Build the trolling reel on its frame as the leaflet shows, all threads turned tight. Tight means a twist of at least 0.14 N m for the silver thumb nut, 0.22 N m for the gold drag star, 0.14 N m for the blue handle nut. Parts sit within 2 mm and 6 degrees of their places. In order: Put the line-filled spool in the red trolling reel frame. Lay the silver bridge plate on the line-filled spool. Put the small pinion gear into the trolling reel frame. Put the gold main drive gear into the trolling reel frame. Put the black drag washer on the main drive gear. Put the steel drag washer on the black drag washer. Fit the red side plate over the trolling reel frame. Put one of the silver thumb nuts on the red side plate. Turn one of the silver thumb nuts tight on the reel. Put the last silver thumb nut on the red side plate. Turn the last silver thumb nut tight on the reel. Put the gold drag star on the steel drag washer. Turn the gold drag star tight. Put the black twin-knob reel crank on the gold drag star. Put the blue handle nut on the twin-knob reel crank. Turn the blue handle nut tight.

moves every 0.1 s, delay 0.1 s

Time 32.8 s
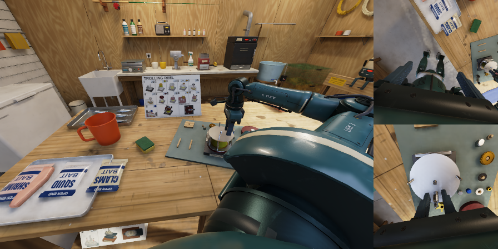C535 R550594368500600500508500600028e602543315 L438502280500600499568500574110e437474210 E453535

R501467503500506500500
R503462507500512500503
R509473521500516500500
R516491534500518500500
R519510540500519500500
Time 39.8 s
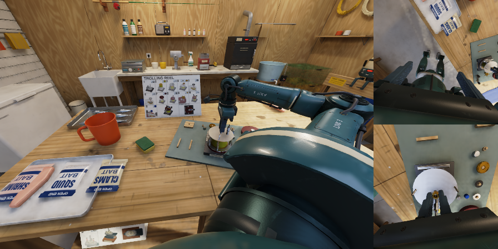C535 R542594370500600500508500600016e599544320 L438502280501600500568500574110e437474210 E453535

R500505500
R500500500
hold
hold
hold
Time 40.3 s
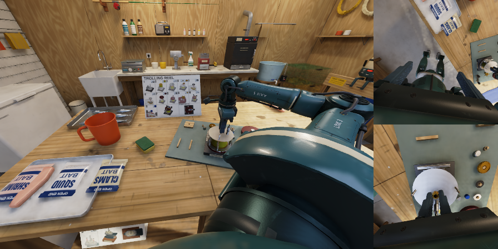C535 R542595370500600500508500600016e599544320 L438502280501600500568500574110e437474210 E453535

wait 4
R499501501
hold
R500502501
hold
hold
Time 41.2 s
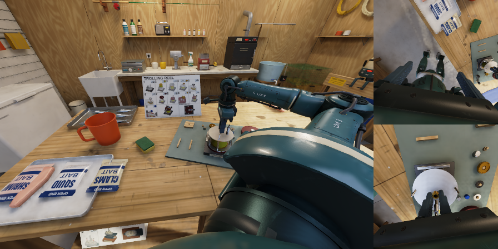C535 R542595371500600500508500600016e598544321 L438502280500600500568500574110e437474210 E453535

R501502500
hold
R501501500
hold
R500500499
R499501499
R499502500
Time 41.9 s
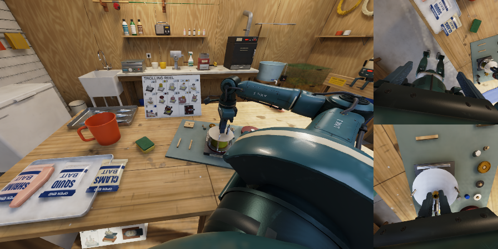C535 R543595370500600500508500600016e599544320 L438502280501600500568500574110e437474210 E453535

hold
R499501501
R499502501
hold
R501501500
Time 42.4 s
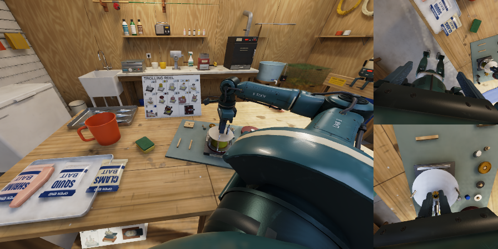C535 R542596371500600500508500600016e598544321 L438502280500600500568500574110e437474210 E453535

hold
hold
hold
R500501500
R500503500
R500504500
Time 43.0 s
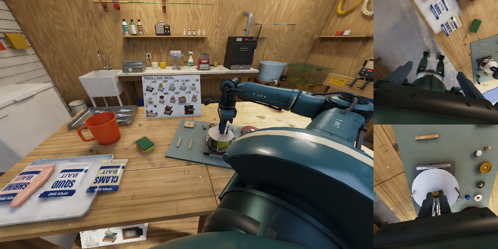C535 R542596370500600500508500600016e599544320 L438502280500600499568500574110e437474210 E453535

R500505500
R500504500
R500500500
hold
hold
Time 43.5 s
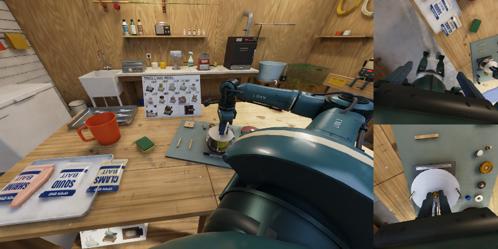C535 R543597370500600500508500600016e599543320 L438502280500600500568500574110e437474210 E453535

hold
hold
hold
R500500500500500500513
hold
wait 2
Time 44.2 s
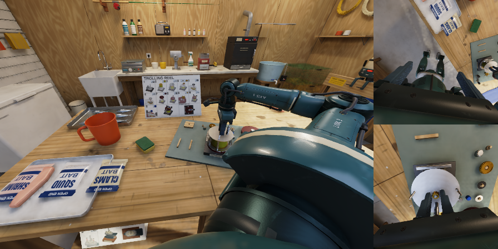C535 R542597370500600500508500600029e599543320 L438502280501600500568500574110e437474210 E453535

hold
hold
R500490501
R500480503500500500527
R500474515
R500474529
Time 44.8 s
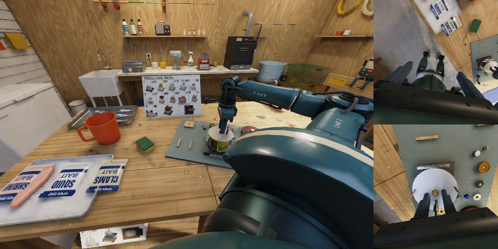C535 R543592371500600500508500600034e598543322 L438502280500600500568500574110e437474210 E453535

R499483542
R499494550
R500500554
R500503554
R501510552
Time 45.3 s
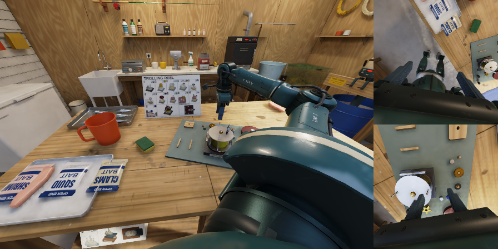C535 R542586393499600499508501600056e587545334 L438502280500600500568500574110e437474210 E453535

R501518549
R500532538
R500543525
R501547513
R501545504
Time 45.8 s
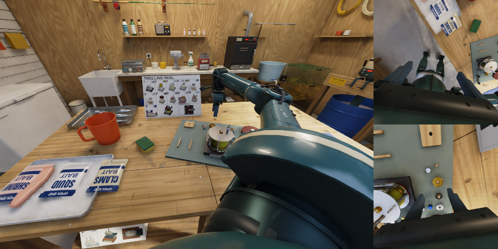C535 R542601415500600499508501600056e569549345 L438502280500600500568500574110e437474210 E453535

R501536500
R500524500
R500512500
R500504500
hold
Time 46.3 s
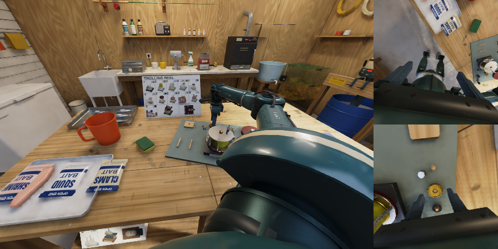C535 R542615415500600499508501600056e568552345 L438502280501600500568500574110e437474210 E453535

hold
R499506500
R499512499
R499514499
R500511499
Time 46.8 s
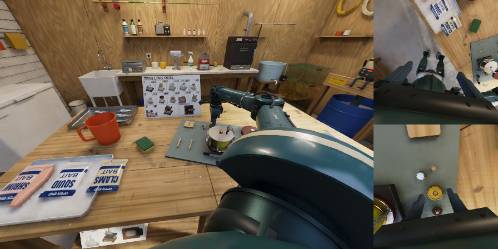C535 R542618415500600500508500600056e568553345 L438502280501600499568500574110e437474210 E453535

R500506500
R500502500
hold
R500500500500500500493
hold
hold
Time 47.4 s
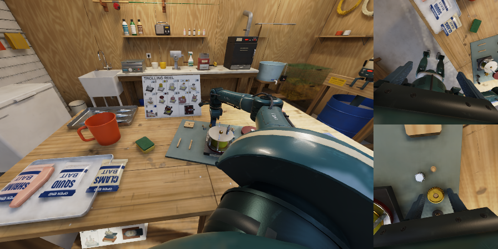C535 R542620415500600500508500600051e568554345 L438502280500600499568500574110e437474210 E453535

R500500500500500500493
hold
R500500500500500500493
hold
R500500500500500500493
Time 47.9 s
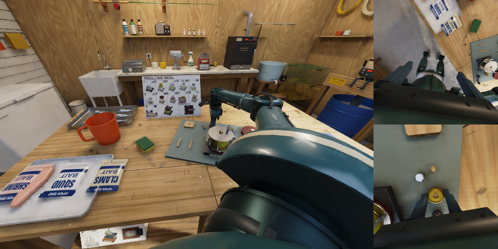C535 R542620415500600500508500600041e568554345 L438502280500600500568500574110e437474210 E453535

R500500500500500500504
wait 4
R500490500
R500478500
R500464499
R500456496
R502452488
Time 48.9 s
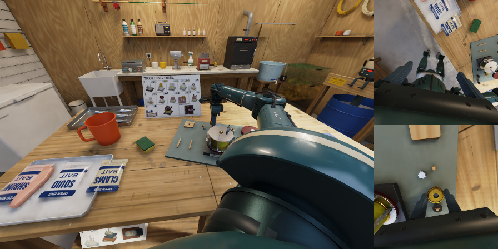C535 R542612415500600500508500600041e569552345 L438502280500600499568500574110e437474210 E453535

R504453479
R506460467
R507468458
R507474453
R507478451
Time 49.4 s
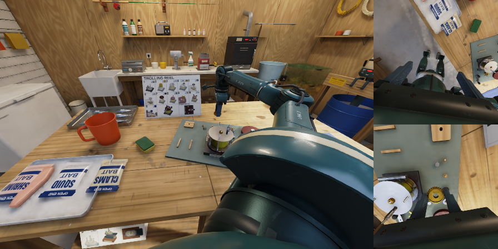C535 R545588399500600501508499600041e586545334 L438502280501600499568500574110e437474210 E453535

R508479450e530497472
R508480450e526500473
R507486452e523502473
R507494457e520499473
R504505471e514499480
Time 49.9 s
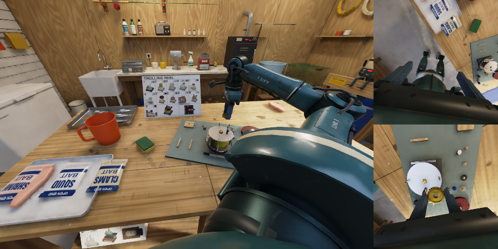C535 R549579374500600501508499600041e600544319 L438502280501600499568500574110e437474210 E453535

R501513487e507500490
R500511497
R500504500
hold
hold
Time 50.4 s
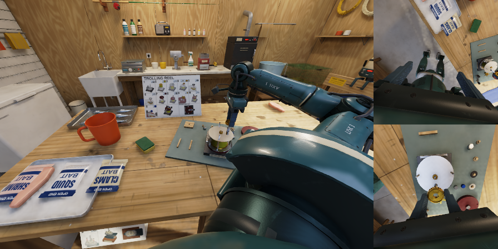C535 R550582368500600500508500600041e601544316 L438502280501600499568500574110e436474210 E453535

R500500500
R500502501
R499504501
R499506501
R499506500
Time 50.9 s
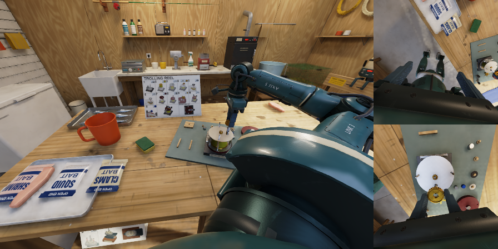C535 R550584369500600500508500600041e601544316 L438502280500600500568500574110e436474210 E453535

R500505500
R500505500
R500505500
R500505500
R500506500
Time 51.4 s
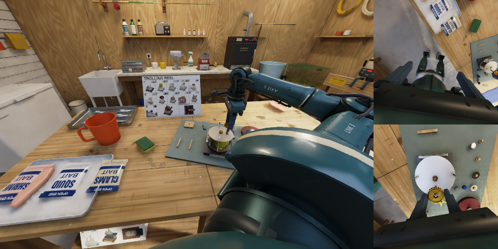C535 R549586369500600500508500600041e602544316 L438502280500600500568500574110e436474210 E453535

R500506500
R500505500
R500505500
R500506499
R500506499
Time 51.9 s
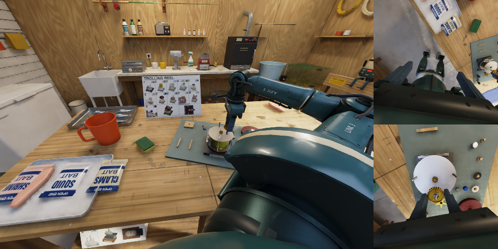C535 R550589369500600500508500600041e602544315 L438502280501600500568500574110e436474210 E453535

R500505500
R500505500
R500505500
R500505500
R500505500
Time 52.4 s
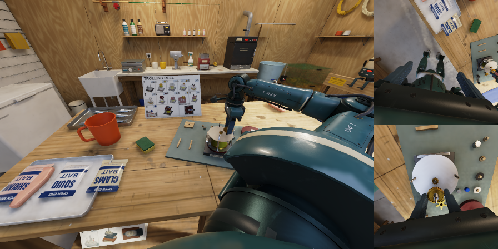C535 R550593368500600500508500600041e602543315 L438502280500600499568500574110e436474210 E453535

R500506500
R500506500
R500505500
R500505500
R500506500
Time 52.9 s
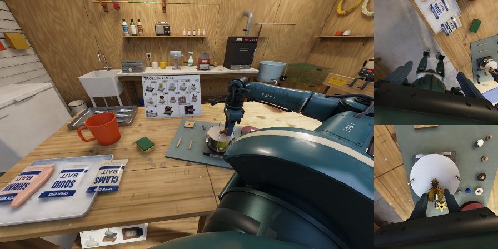C535 R549596369500600500508500600041e602543315 L438502280500600499568500574110e436474210 E453535

R500506500
R500505500
hold
R500500500
hold
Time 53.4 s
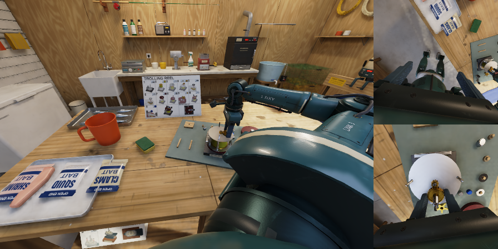C535 R550598369500600500508500600041e602543315 L438502280501600500568500574110e437474210 E453535

hold
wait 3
R500500500500500500513
hold
hold
hold
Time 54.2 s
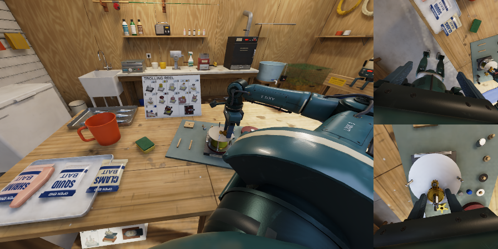C535 R549598369500600500508500600051e602543315 L438502280501600500568500574110e436474210 E453535

hold
hold
R500491500
R500480500
R500468501
R500461504500500500493
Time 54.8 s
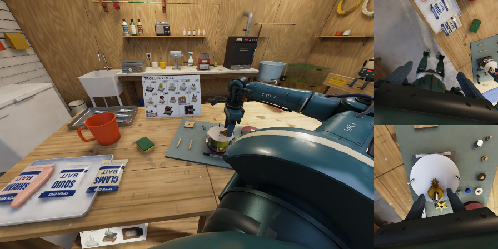C535 R550592369500600500508500600054e602543315 L438502280500600499568500574110e437474210 E453535

R503465516
R506475529
R508496539
R508515543
R509525544
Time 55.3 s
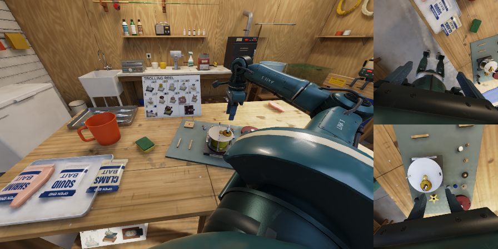C535 R552580379499600500508500600047e597543322 L438502280500600500568500574110e437474210 E453535

R509527544
R509528543501500500497
R509530542501500500497
R508535538
R507540531
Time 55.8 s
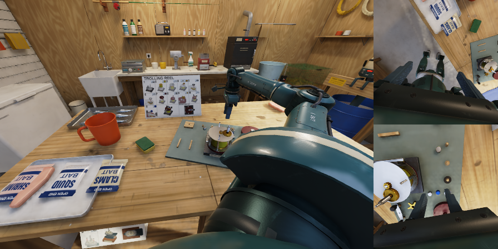C535 R557595404499600499508501600044e584546336 L438502280500600500568500574110e436474210 E453535

R505542520
R503540511
R502532504
R501522501
R500511500
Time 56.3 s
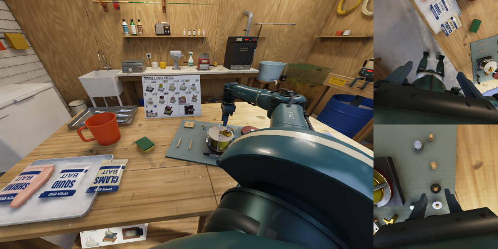C535 R558614411500600499508501600044e578549340 L438502280500600500568500574110e436474210 E453535

R500504500
hold
hold
R500505500
R500510499
R499512499
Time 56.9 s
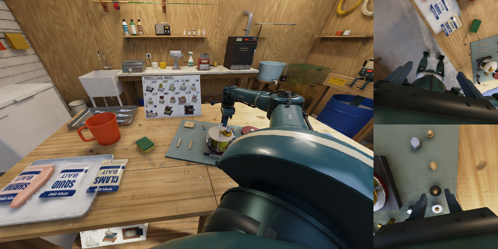C535 R558617411500600500508500600044e578550340 L438502280501600500568500574110e436474210 E453535

R499511500
hold
R500502500
hold
R501500500500500499497
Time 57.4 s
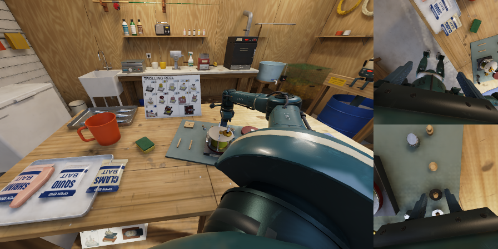C535 R558621411500600500508500600044e577551340 L438502280501600499568500574110e437474210 E453535

hold
R499500500500500500497
hold
R500500500500500500497
hold
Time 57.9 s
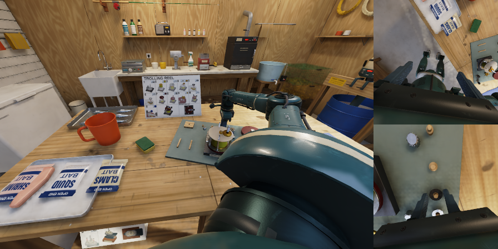C535 R558621411500600500508500600035e577551340 L438502280500600499568500574110e437474210 E453535

R500500500500500500497
hold
R500500500500500500497
hold
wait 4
R500491500
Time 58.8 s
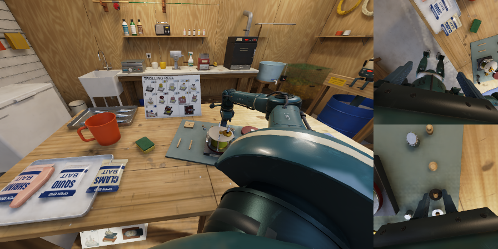C535 R558621411500600500508500600031e577551340 L438502280501600500568500574110e436474210 E453535

R500480500
R499467496
R498460491
R496457482
R495459473
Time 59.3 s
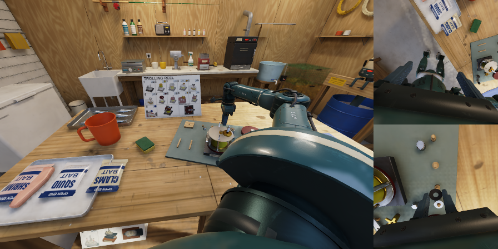C535 R558609409500600500508500600031e581548338 L438502280501600499568500574110e437474210 E453535

R494463465
R492467460e524494479
R492470458e522498479
R492471458
R491471458
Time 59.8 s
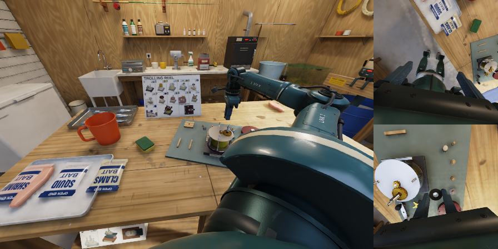C535 R554589391501600501508499600031e593543327 L438502280501600499568500574110e437474210 E453535

R491474457
R492484460
R493497465
R496509478
R498515491
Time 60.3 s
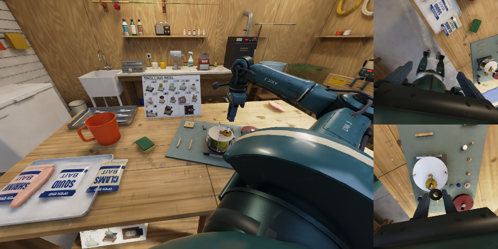C535 R550579369501600501508499600031e601542316 L438502280501600499568500574110e437474210 E453535

R499511499
hold
R500501500
hold
hold
R500502501
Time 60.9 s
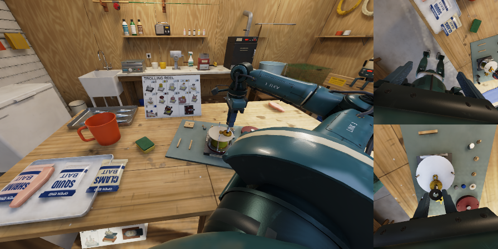C535 R550583368500600500508500600031e602542316 L438502280501600500568500574110e437474210 E453535

R499504501
R499505501
R500505500
R500506500e501503499
R500506500
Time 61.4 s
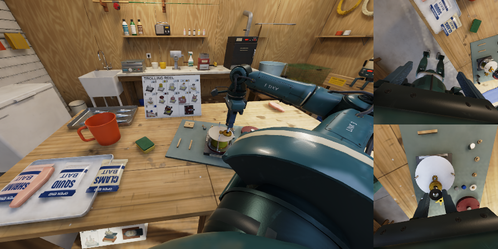C535 R550585369500600500508500600031e602542316 L438502280501600500568500574110e437474210 E453535

R500505500
R500505500
R500506499
R500506500
R500505500
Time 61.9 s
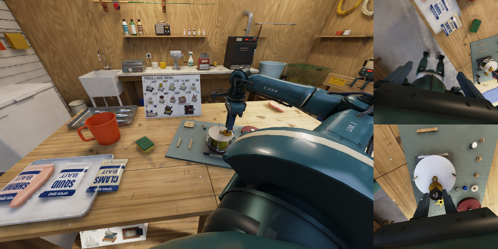C535 R550588369500600500508500600031e602542315 L438502280501600500568500574110e437474210 E453535

R500505500
R500506500
R500506500
R500506500
R500505500
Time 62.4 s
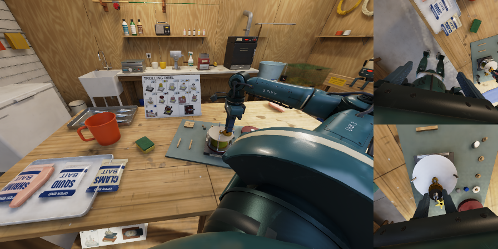C535 R549591369500600500508500600031e602542315 L438502280500600499568500574110e437474210 E453535

R500505500
R500505500
R500506500
R500506500
R500505500
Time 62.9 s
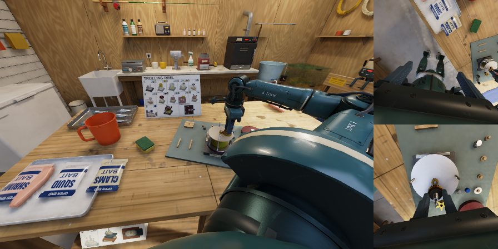C535 R549594369500600500508500600031e602542315 L438502280501600499568500574110e437474210 E453535

R500505500
hold
R500500500
hold
hold
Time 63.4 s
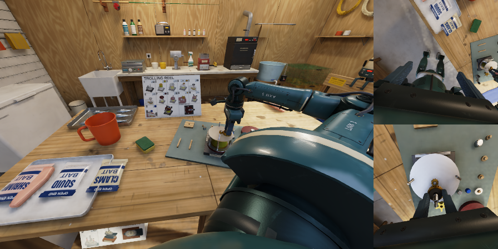C535 R550595369500600500508500600031e602542315 L438502280501600500568500574110e437474210 E453535

hold
hold
hold
R500500500500500500512
hold
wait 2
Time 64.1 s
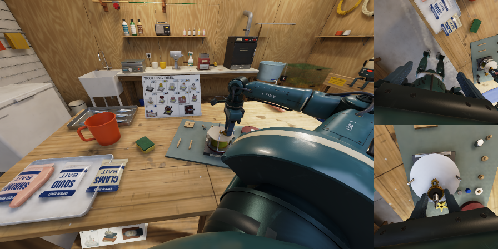C535 R550595369500600500508500600043e602542315 L438502280501600500568500574110e437474210 E453535

hold
hold
R500489500
R501478501500499500500
R504466507500496500500
R508463515500493500503
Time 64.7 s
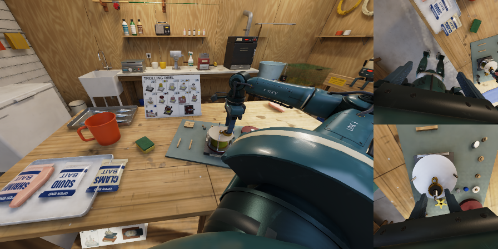C535 R550589369500600500507500600043e602542315 L438502280500600499568500574110e437474210 E453535

R516478528500492500500
R523499540500491500500
R526515545500491500500
R527522546500491500500
R527525545500491500500
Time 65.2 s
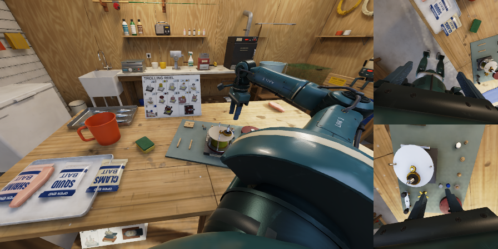C535 R561586389499600499490501599046e596542323 L438502280500600500568500574110e437474210 E453535

R526527543501491499500
R523533539501491499500
R519541533501491499500
R513546522501492500500
R508546511501493500500
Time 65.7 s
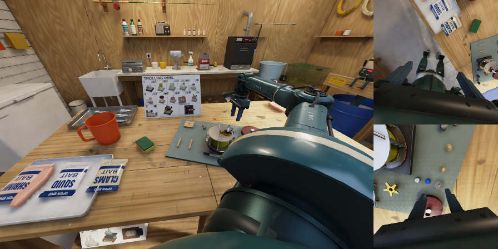C535 R572604407499600499474501597046e586545334 L438502280500600500568500574110e437474210 E453535

R504537504501495499500
R501525501501497499500
R501513500
hold
hold
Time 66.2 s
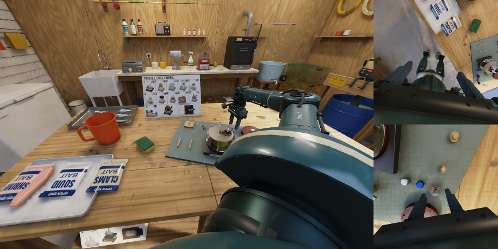C535 R573616408500600500469500595046e585547335 L438502280501600500568500574110e437474210 E453535

hold
R499505500
R499511500
R499513500
R499510500
R500505500
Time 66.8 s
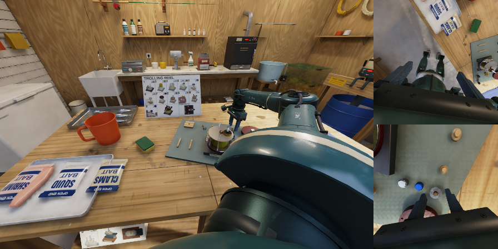C535 R573620408500600500469500595046e584548336 L438502280501600499568500574110e437474210 E453535

hold
hold
R500500500500500500497
hold
hold
R500500500500500500497
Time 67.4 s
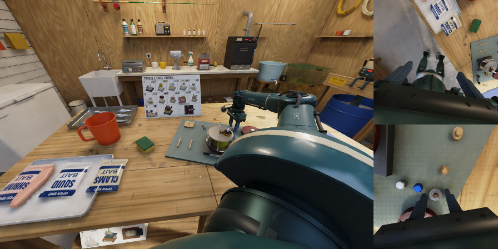C535 R573621408500600500469500595043e584548336 L438502280500600499568500574110e437474210 E453535

hold
R500500500500500500497
hold
R500500500500500500497
hold
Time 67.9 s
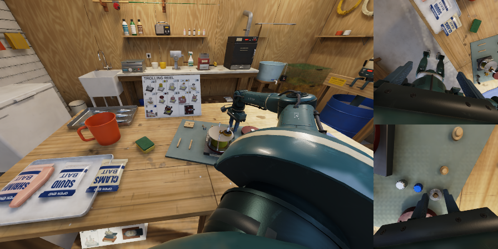C535 R573621408500600500469500595034e584548336 L438502280500600499568500574110e437474210 E453535

R500500500500500500497
hold
R500500500500500500497
hold
R500500500500500500497
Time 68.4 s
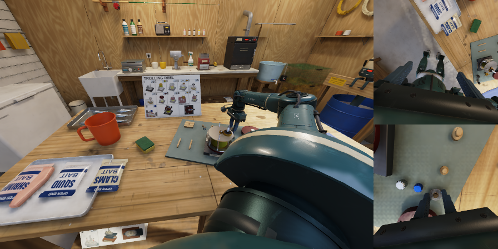C535 R573621408500600500469500595029e584548336 L438502280501600499568500574110e437474210 E453535

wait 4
R500490500
R499479500
R497467497500502500500
R494459491500504500500
R490456482500507500500
